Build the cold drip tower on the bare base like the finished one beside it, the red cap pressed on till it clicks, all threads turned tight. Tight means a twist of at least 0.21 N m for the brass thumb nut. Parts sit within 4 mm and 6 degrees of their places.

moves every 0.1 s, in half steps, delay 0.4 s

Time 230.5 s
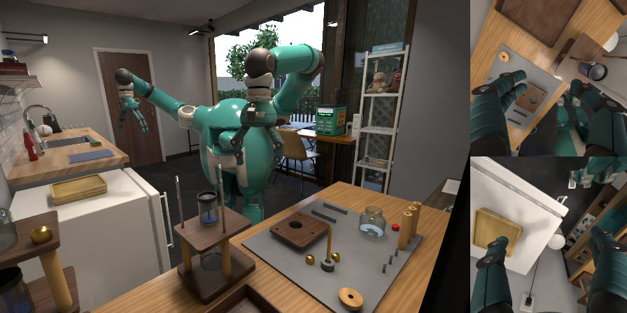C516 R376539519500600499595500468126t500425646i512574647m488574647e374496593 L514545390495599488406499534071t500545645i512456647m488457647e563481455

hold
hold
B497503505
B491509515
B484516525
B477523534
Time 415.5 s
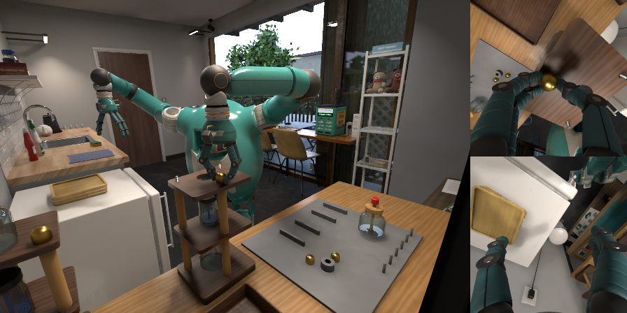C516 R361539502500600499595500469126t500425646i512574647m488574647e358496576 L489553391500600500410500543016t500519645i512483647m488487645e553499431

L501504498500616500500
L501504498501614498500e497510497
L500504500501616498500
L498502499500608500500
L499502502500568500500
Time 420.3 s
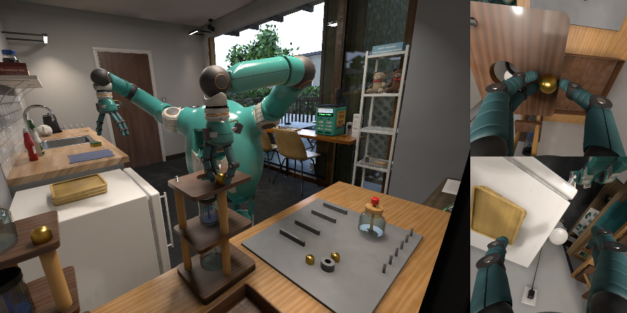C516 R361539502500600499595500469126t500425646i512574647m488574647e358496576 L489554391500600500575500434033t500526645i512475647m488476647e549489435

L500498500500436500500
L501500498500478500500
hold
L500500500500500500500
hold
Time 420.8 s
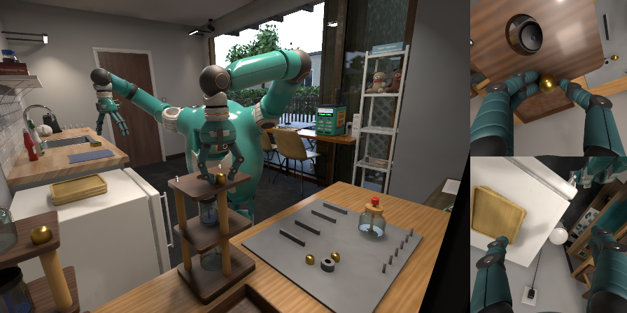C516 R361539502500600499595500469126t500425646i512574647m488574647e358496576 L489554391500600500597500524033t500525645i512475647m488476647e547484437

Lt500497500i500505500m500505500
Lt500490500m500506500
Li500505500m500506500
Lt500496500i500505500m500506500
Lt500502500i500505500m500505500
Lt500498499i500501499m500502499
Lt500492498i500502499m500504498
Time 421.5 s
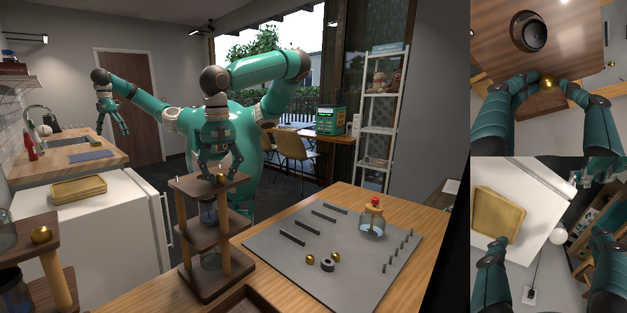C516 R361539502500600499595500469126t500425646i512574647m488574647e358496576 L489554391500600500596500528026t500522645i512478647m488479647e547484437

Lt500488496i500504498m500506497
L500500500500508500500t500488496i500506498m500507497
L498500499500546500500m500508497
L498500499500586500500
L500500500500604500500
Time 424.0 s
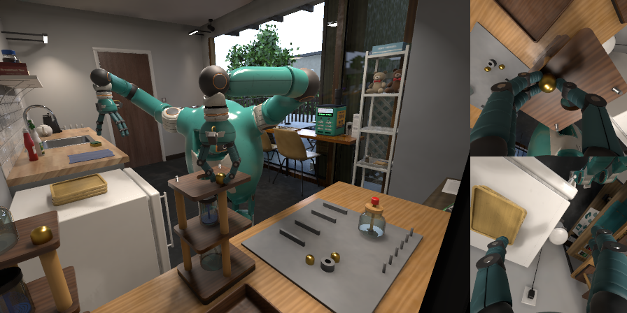C516 R361539502500600499595500469126t500425646i512574647m488574647e358496576 L488554391500600500403500524019t500519646i512483646m488482646e552499430

L503500497498608499500
L503500497498610499500e501506498
L503500497500610500500
L503500497500608500500
L501502498498602499500
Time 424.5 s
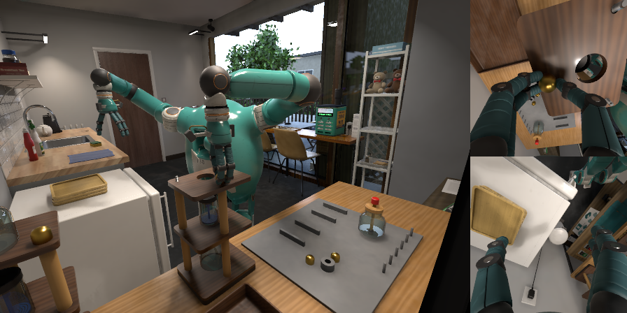C516 R361539502500600499595500469126t500425646i512574647m488574647e358496576 L489554391500600500470500595019t500519646i512483646m488482646e552503429

L501500498498562499500
L501500498500522500500
hold
hold
Lt500492497i500504499m500505499
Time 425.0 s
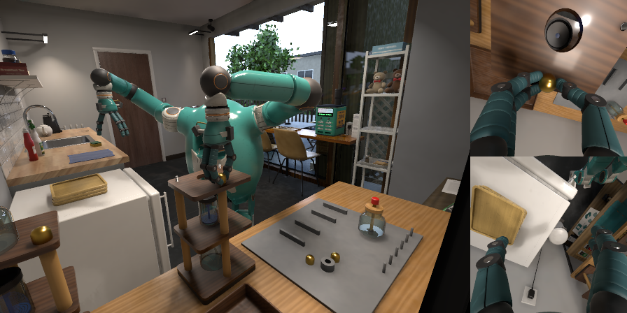C516 R361539502500600499595500469126t500425646i512574647m488574647e358496576 L489554391500600500565500576019t500519646i512483646m488482646e553506429

Lt500497499i500501500m500502500
Lt500501500i500499500m500499500
Lt500502500i500498500m500498500
Lt500503500i500497500m500497500
Lt500504500i500496500m500496500
Lt500505500i500495500m500496500
Lt500503500
Lm500498500
hold
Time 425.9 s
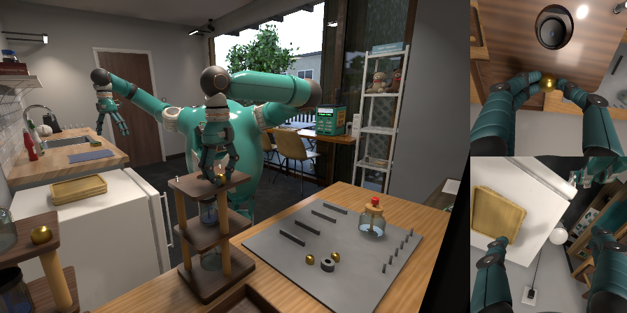C516 R361539502500600499595500469126t500425646i512574647m488574647e358496576 L489554391500600500572500569025t500522646i512480646m488480647e553506428

L500500500500492500500
L500500500500454500500
L500500500500414500500e498486504
L500500500500396500500
L500500500500392500500
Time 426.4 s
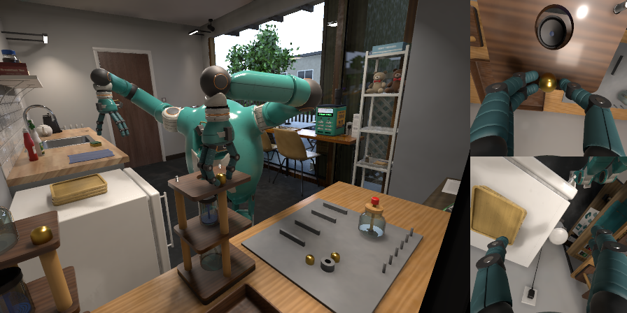C516 R361539502500600499595500469126t500425646i512574647m488574647e358496576 L489554391500600500572500570032t500525646i512476646m488476647e553506428

L500500500502392501500
L500500500502390501500e500486504
L500500500500392500500
L500500500500392500500
L500498500500392500500
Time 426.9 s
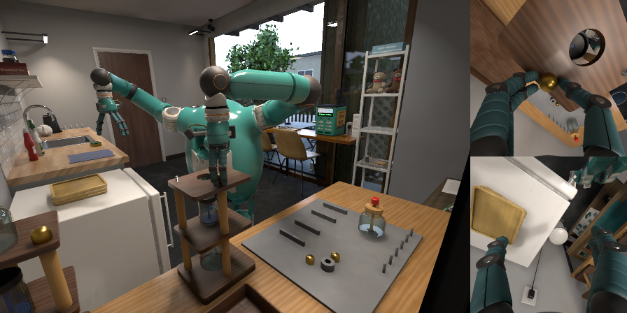C516 R361539502500600499595500469126t500425646i512574647m488574647e358496576 L489554391500600500495500600032t500525646i512476646m488476647e553504429

L500500500500390500500
L500500500500392500500e497484505
L500500500500392500500
L500500500500392500500
L500500500500390500500
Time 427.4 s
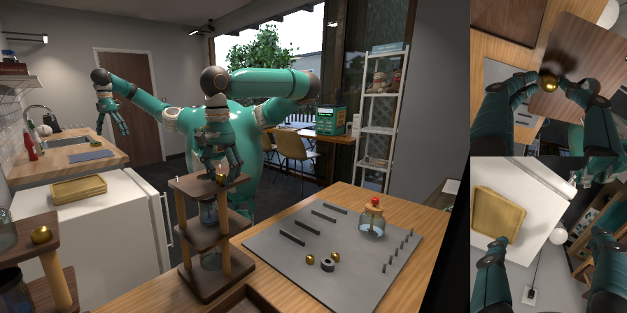C516 R361539502500600499595500469126t500425646i512574647m488574647e358496576 L489554391500600500412500547032t500525646i512476646m488476647e552501430

L500500500500392500500e497484507
L499500502502390501500
L499498502500390500500
L500502500500392500500
L500500500500392500500e495482506
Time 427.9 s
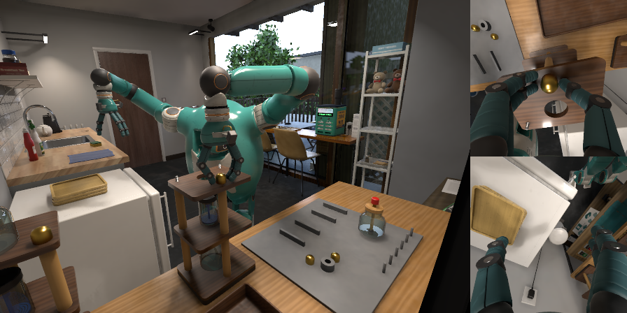C516 R361539502500600499595500469126t500425646i512574647m488574647e358496576 L489554391500600500415500448032t500525646i512476646m488476647e552497431

L501500498500392500500
L500500500500392500500
L500498500499390502500
L500500500502390501500e493482510
L500500500502392501500
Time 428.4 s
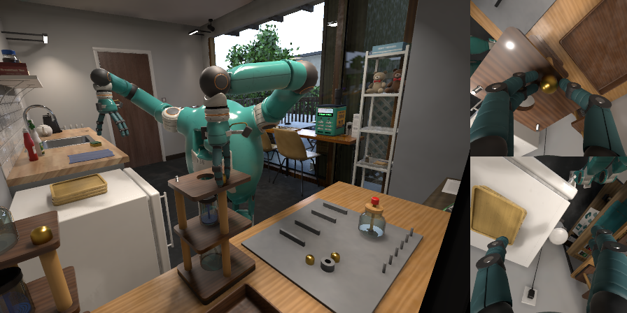C516 R361539502500600499595500469126t500425646i512574647m488574647e358496576 L489554391501600500501500400032t500525646i512476646m488476647e551493433

L497498501500394500500
L500504500500392500500
L500500500500390500500
L500500500500398500500
L500498500500436500500
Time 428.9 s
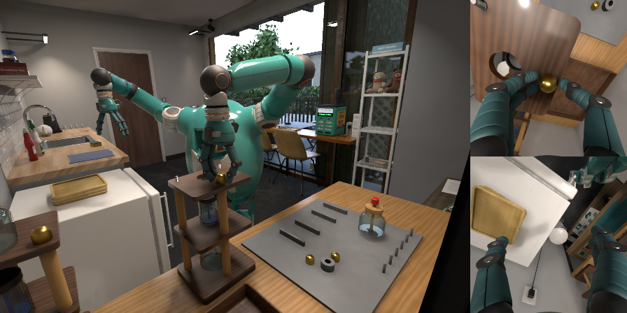C516 R361539502500600499595500469126t500425646i512574647m488574647e358496576 L489554391500600500586500450032t500525646i512476646m488476647e549488435

hold
hold
hold
Lt500494500i500508500m500506500
Li500510500
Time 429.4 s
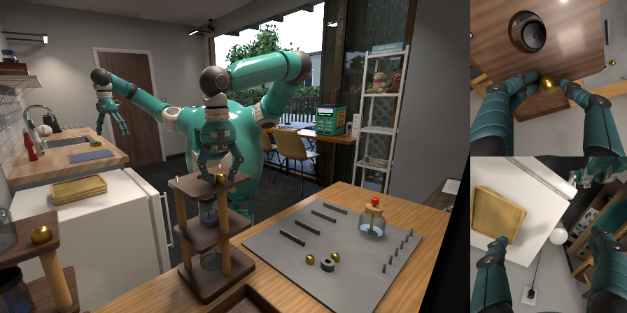C516 R361539502500600499595500469126t500425646i512574647m488574647e358496576 L489554391500600500596500527032t500525646i512476646m488476647e547485437

Lt500494500i500505500
Lt500494500i500505500m500506500
Lt500498499i500502499m500502499
Lt500495497i500505498m500504498
Lt500494497i500506498m500504498
Li500505498
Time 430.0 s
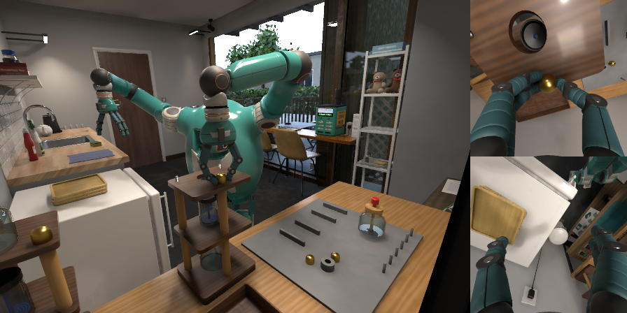C516 R361539502500600499595500469126t500425646i512574647m488574647e358496576 L489554391500600500596500527020t500520646i512482647m488482647e547485437

L500500500500524500500t500493498i500506498m500505499e500500500
L500500500500568500500
L500500500500598500500
L500500500500608500500
L500500500500610500500
L500500500500608500500e505512494
L500500500500610500500
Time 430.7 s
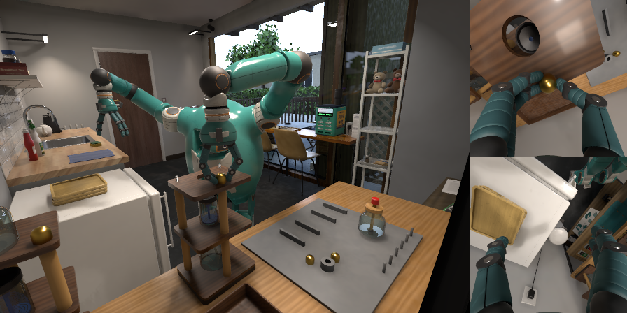C516 R361539502500600499595500469126t500425646i512574647m488574647e358496576 L489554391500600500600500503018t500519645i512484646m488483646e548486436

L499500502500610500500
L499500502500608500500
L501500503498610499500t500491497
L502500501498608499500t500490497i500506498m500505498e504510495
L502500501500608500500m500506498
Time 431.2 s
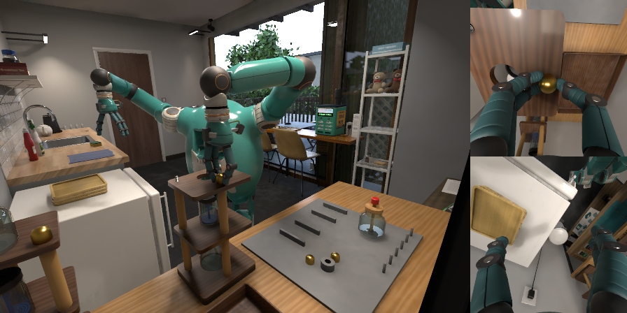C516 R361539502500600499595500469126t500425646i512574647m488574647e358496576 L489554391500600500554500416018t500519645i512484646m488483646e550491434

L501500503500610500500
L502500501500608500500t500490496
L502500501500610500500m500505498e502510496
L502500501498610499500
L504500502498610499500
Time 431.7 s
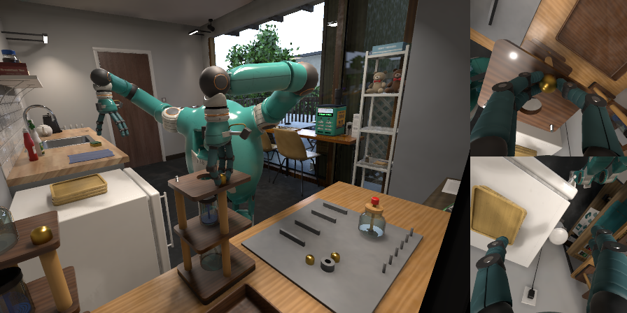C516 R361539502500600499595500469126t500425646i512574647m488574647e358496576 L489554391500600500455500411018t500519645i512484646m488484646e551495432

L504500502500608500500
L504500502501608498500
L504500502501608498500e501508498
L504500502500608500500
L504500500500610500500
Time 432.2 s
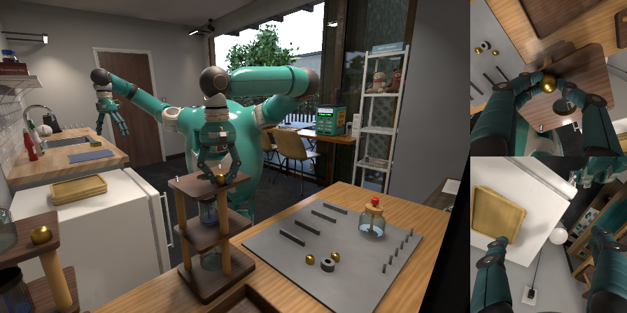C516 R361539502500600499595500469126t500425646i512574647m488574647e358496576 L489554391500600500400500494018t500519645i512485646m488484646e552498431

L504500500498608499500
L503500499498610499500
L503500499500608500500e501506498
L503500499500610500500
L503500499500608500500
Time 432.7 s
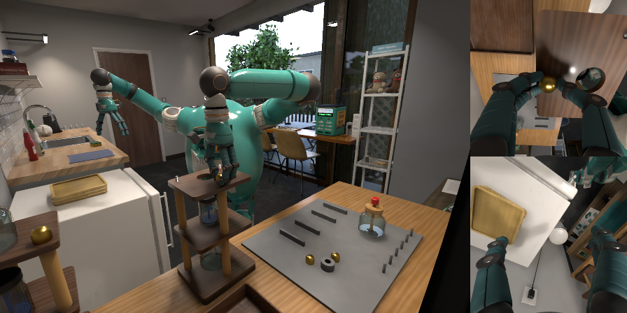C516 R361539502500600499595500469126t500425646i512574647m488574647e358496576 L489554391500600501444500583017t500519645i512484646m488484646e552502430

L503500499500608500500
L503500499498584499500
L503500499498540499500
L501500498500510500500
L501500498
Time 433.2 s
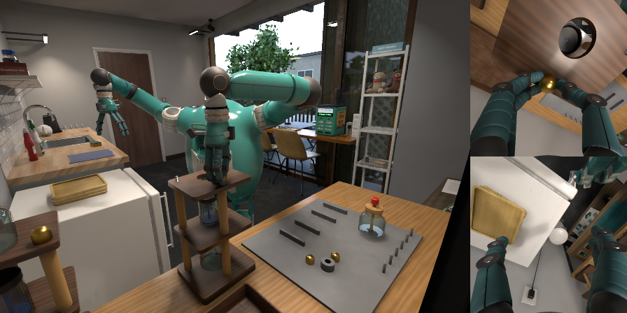C516 R361539502500600499595500469126t500425646i512574647m488574647e358496576 L489554391500600500543500590017t500519645i512484646m488483646e553505429

hold
Lt500495498i500504499m500503499
Lt500501500i500501500m500501500
Lt500502500i500498500m500498500
Lt500503500i500497500m500497500
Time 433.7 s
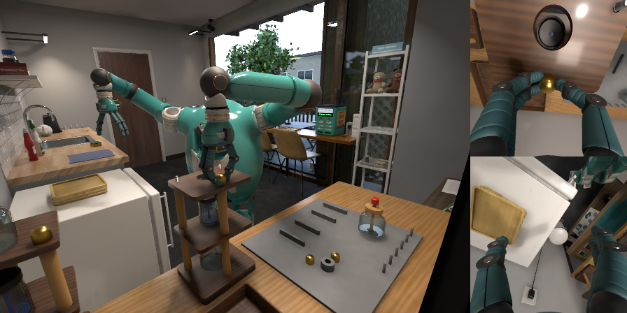C516 R361539502500600499595500469126t500425646i512574647m488574647e358496576 L489554391500600500574500568018t500519645i512484646m488483646e553506428

Lt500503500i500496500m500496500
Lt500504500i500494500m500495500
Li500494500m500496500
Li500496500m500497500
Lt500501500
Lt500501500
L500500500500476500500m500499500
L500500500500432500500e500486504
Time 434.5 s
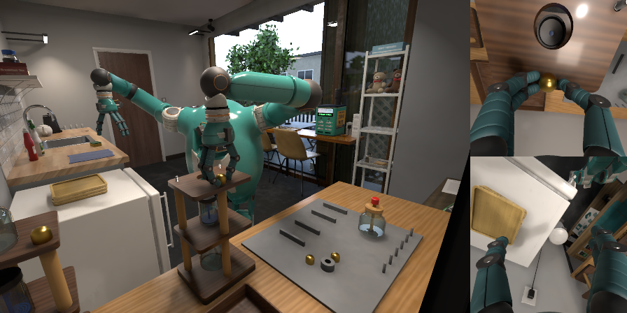C516 R361539502500600499595500469126t500425646i512574647m488574647e358496576 L489554391500600500573500568029t500524645i512477646m488478646e553506428

L500500500500402500500
L499498502500392500500
L500500500502392501500
L500500500502392501500
L500500500500392500500e500486504
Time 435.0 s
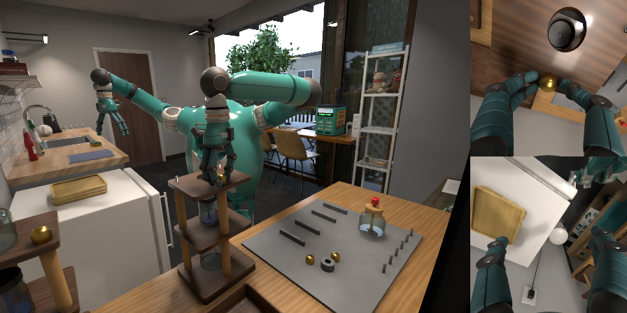C516 R361539502500600499595500469126t500425646i512574647m488574647e358496576 L489554391500600500546500589032t500525645i512475647m488476646e553505429

L500500500500392500500
L500500500500390500500
L500498500500390500500
L500500500500392500500e497484505
L500500500500392500500
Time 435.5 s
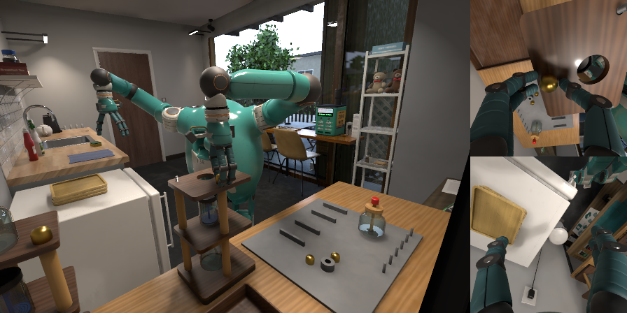C516 R361539502500600499595500469126t500425646i512574647m488574647e358496576 L489554391500600500448500585032t500525645i512475647m488476646e552502429

L500500500500392500500
L500500500500390500500
L500500500500390500500e497484507
L500500500500392500500
L500498500500390500500
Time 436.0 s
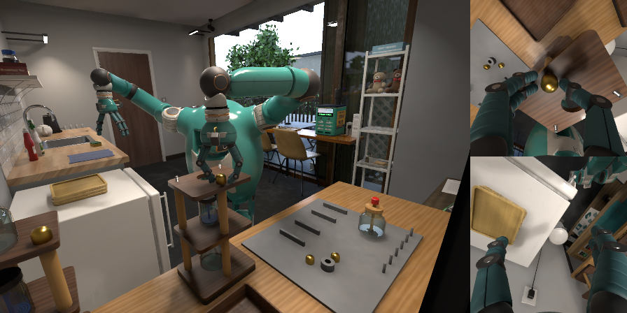C516 R361539502500600499595500469126t500425646i512574647m488574647e358496576 L489554391500600500400500499032t500525645i512475647m488476646e552499431

L500502500502390501500
L500500500500390500500e497482507
L500500500500392500500
L499500502500392500500
L500498500500392500500
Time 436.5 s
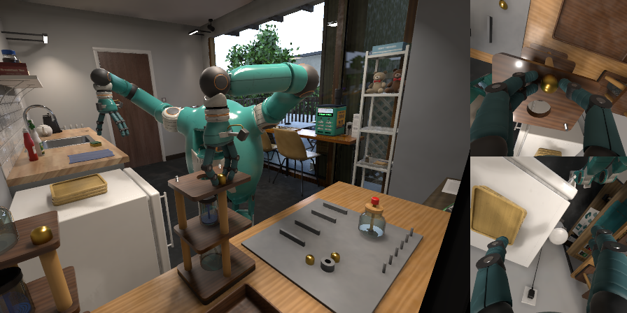C516 R361539502500600499595500469126t500425646i512574647m488574647e358496576 L489554391500600500451500413032t500525645i512475647m488476646e551495432

L500500500500390500500
L500500500500390500500e493480510
L500500500500390500500
L498498499500392500500
L498500499500392500500
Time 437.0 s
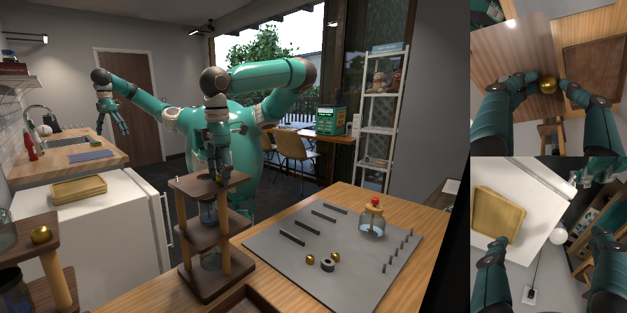C516 R361539502500600499595500469126t500425646i512574647m488574647e358496576 L489554391500600500549500413032t500525645i512475647m488476646e550492434

L500500500499392502500
L502500501499418502500e494484508
L502500501502460501500
hold
hold
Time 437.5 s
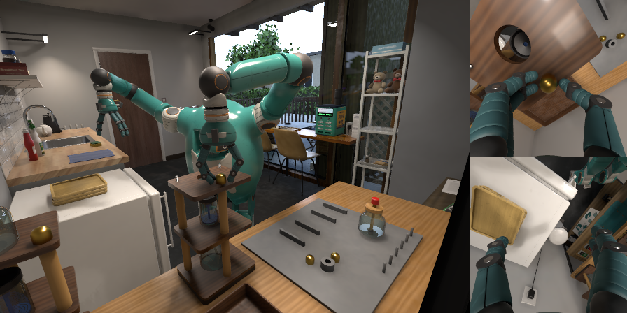C516 R361539502500600499595500469126t500425646i512574647m488574647e358496576 L489554391501600500600499499032t500525645i512475647m488476646e548487436

hold
Lt500492500i500508500m500508500
Lt500499500i500501500m500501500
Lt500495499i500504499m500504499
Lt500495500i500505500m500505500
Lt500496500i500504500m500504500
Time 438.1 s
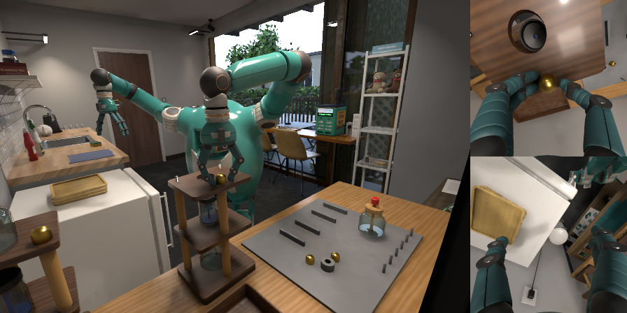C516 R361539502500600499595500469126t500425646i512574647m488574647e358496576 L489554391500600501596500527032t500525645i512475647m488476646e547485437

Lt500502501i500504501m500504501
Lt500499500i500501500m500501500
Lt500495498i500503499m500503499
L500502500t500490497i500506498m500505498
Lt500489496i500507497m500506498
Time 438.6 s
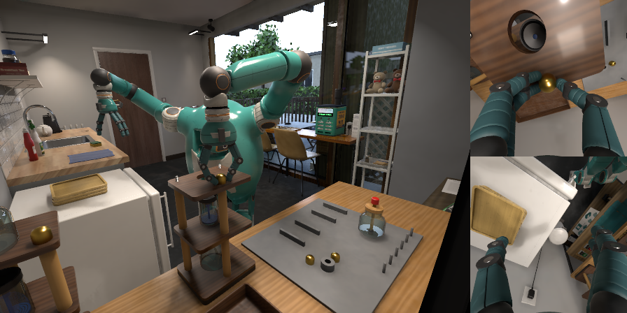C516 R361539502500600499595500469126t500425646i512574647m488574647e358496576 L489554391500600500596500526021t500520645i512481647m488482646e547485437

L500500500500524500500
L500500500500568500500i500508498m500506498
L500500500500598500500t500490497
L500500500498606499500
L499500502498610499500
L499500502500610500500e505512494
L499500502500610500500
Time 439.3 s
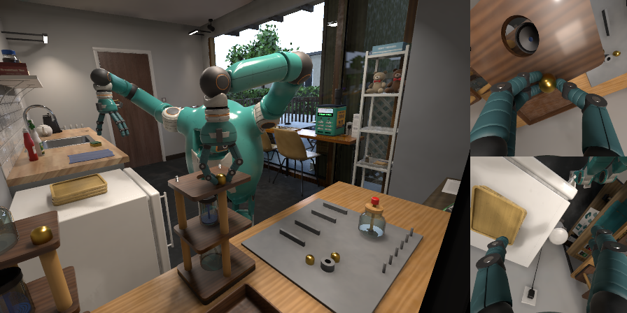C516 R361539502500600499595500469126t500425646i512574647m488574647e358496576 L489554391500600501600500502019t500519645i512482646m488483646e548486436

L499500502500608500500
L501500503500608500500
L501500503500610500500
L501502503500610500500e503512495
L501502503500608500500
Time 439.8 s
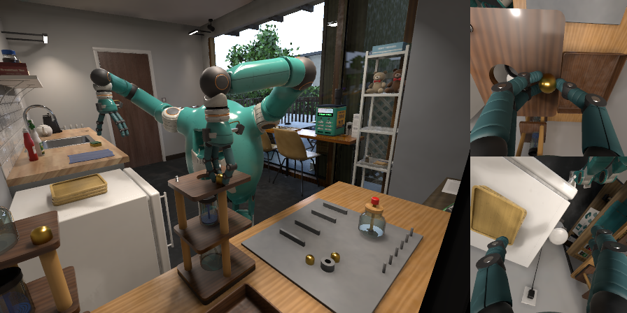C516 R361539502500600499595500469126t500425646i512574647m488574647e358496576 L489554391500600500554500416018t500519645i512483647m488483646e550491434

L501502503499610497500
L501500503499608497500
L503500503500608500500
L504502502500610500500e505508498
L504502502500610500500
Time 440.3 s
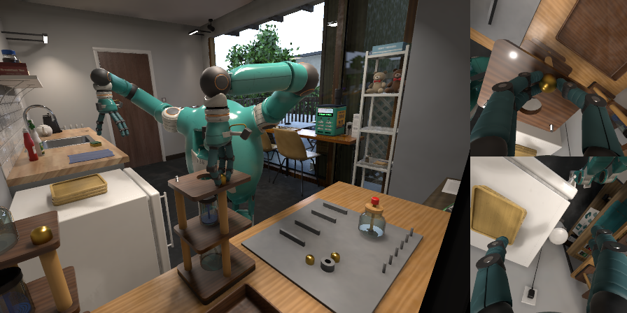C516 R361539502500600499595500469126t500425646i512574647m488574647e358496576 L489554391499600500455500411018t500519646i512484647m488484646e551495432

L504500502501610498500
L504502502501608498500
L504502502500610500500
L504500500500608500500
L504502500498608499500e503506497
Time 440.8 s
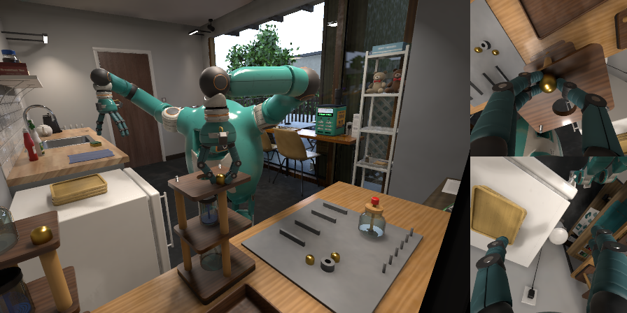C516 R361539502500600499595500469126t500425646i512574647m488574647e358496576 L489554391500600500400500493018t500519646i512484647m488484646e552498431

L504502500498610499500
L504500500500608500500
L503500499500610500500
L503502499500608500500
L503500499498608499500e499508497
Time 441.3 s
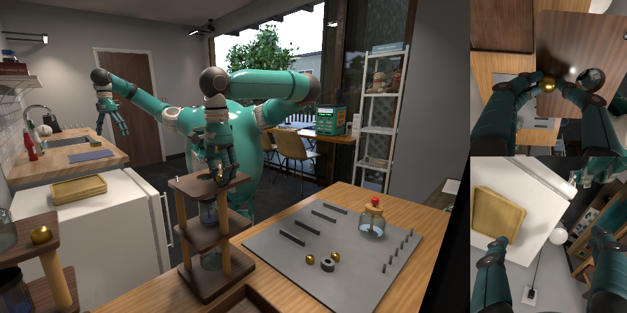C516 R361539502500600499595500469126t500425646i512574647m488574647e358496576 L489554391500600500443500582018t500519646i512484647m488484646e553502430

L503500499498610499500t500491497i500505498m500503499
L503502499501584498500t500490496i500506497m500504499
L501502498501540498500t500491497m500504499
L501500498t500493497i500506498m500503499
Lt500492497m500504499
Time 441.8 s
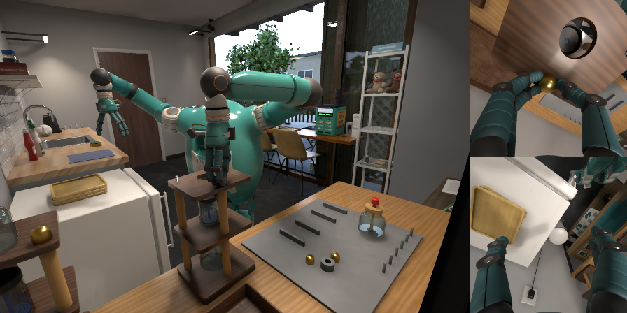C516 R361539502500600499595500469126t500425646i512574647m488574647e358496576 L489554391500600500542500591018t500519646i512483647m488484646e553505429

Lt500491497i500507498m500505499
Lt500495499i500504499m500503500
Lt500499500i500501500m500500499
Lt500501500i500499500m500498500
Lt500503500i500497500m500497500
Lt500504499i500496499m500496500
Lt500506499i500495499m500495500
Lt500504500i500495500m500495500
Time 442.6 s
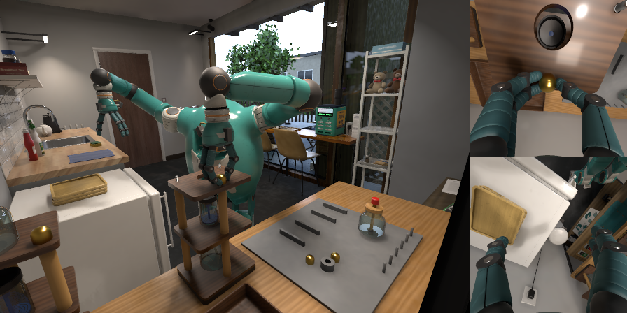C516 R361539502500600499595500469126t500425646i512574647m488574647e358496576 L489554391500600500573500569019t500519646i512482647m488483646e553506428

Li500497500
L499500502500476500500
L500500500500432500500e500488504
L500500500500402500500
L500500500499394502500
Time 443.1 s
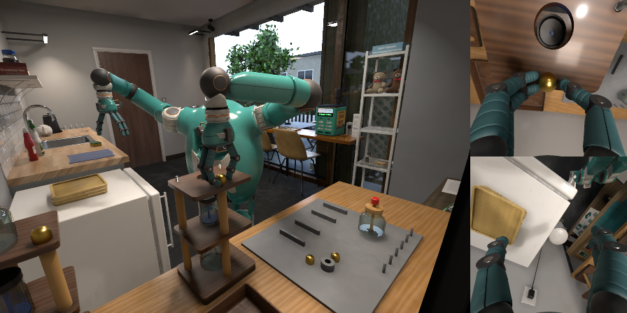C516 R361539502500600499595500469126t500425646i512574647m488574647e358496576 L489555391500600500573499569031t500525645i512476646m488477646e553506428

L500502500500392500500
L500500500500390500500
L498500499500390500500e499484506
L500500500500392500500
L500498500500392500500
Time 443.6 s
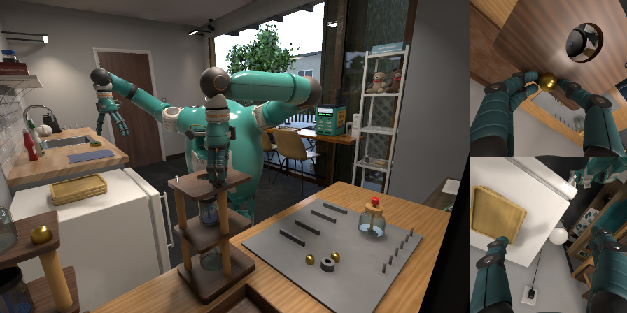C516 R361539502500600499595500469126t500425646i512574647m488574647e358496576 L489555391500600500507500600032t500525646i512475646m488476646e553504429

L500500500499390502500
L500500500499390502500
L500500500502392501500e497484505
L500500500502392501500
L499498502500390500500
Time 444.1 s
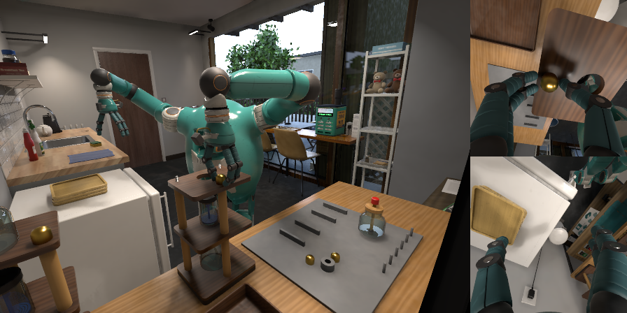C516 R361539502500600499595500469126t500425646i512574647m488574647e358496576 L489555391500600500417500556032t500525646i512475646m488476646e552501430

L500500500500392500500
L500500500500390500500
L500500500500392500500e493482506
L498500499500392500500
L500500500502392501500
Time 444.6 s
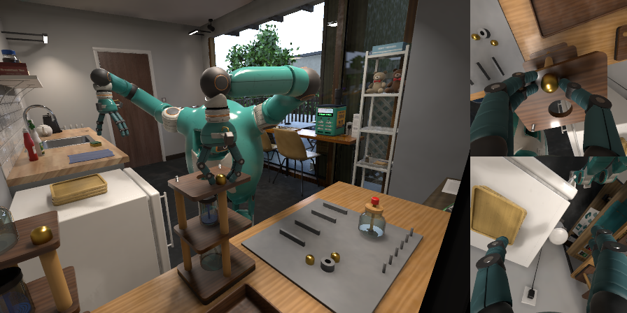C516 R361539502500600499595500469126t500425646i512574647m488574647e358496576 L489554391500600500409500457032t500525646i512475646m488476646e552498431

L500500500502390501500
L500500500500390500500
L500500500500392500500e493478510
L500500500500392500500
L500498500500390500500
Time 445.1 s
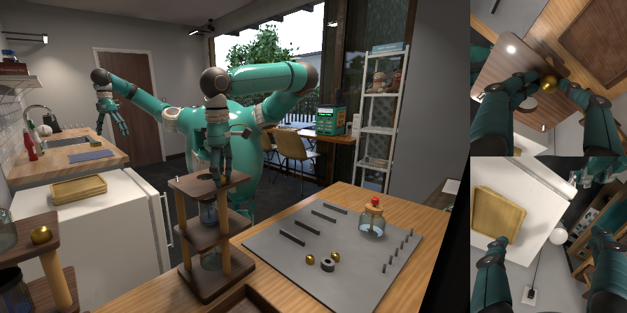C516 R361539502500600499595500469126t500425646i512574647m488574647e358496576 L489555391500600500490500400032t500525646i512475646m488476646e551494432

L500500500502390501500
L500500500502392501500
L500500500500392500500
L499500502500392500500
L500500500500416500500e490482508
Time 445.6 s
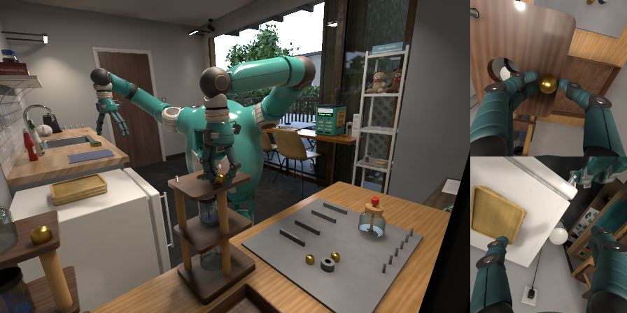C516 R361539502500600499595500469126t500425646i512574647m488574647e358496576 L489554391500600500581500441032t500525646i512475646m488476646e549490434

L500500500500462500500
L500500500500490500500
hold
hold
Lt500495500i500504500m500504500
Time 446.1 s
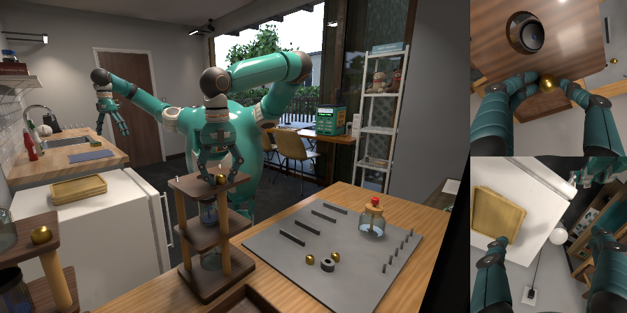C516 R361539502500600499595500469126t500425646i512574647m488574647e358496576 L489555391500600500597500526032t500525646i512475646m488476646e547485436

hold
Lt500495500m500504500
Lt500495500i500504500m500504500
Lt500499500i500504501m500504501
Lt500500499m500504500
Li500504500m500500499
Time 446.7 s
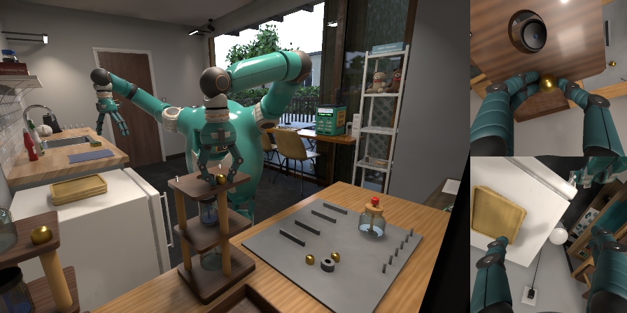C516 R361539502500600499595500469126t500425646i512574647m488574647e358496576 L489555391500600500596500527027t500522646i512478646m488478646e547485437

Li500506500m500499500
Li500506500m500499500
Lt500492498i500505498m500506499
Lt500485495i500511495m500513496
Lt500479491i500516493m500517494
L500500500500526500500t500483493i500514494m500513495
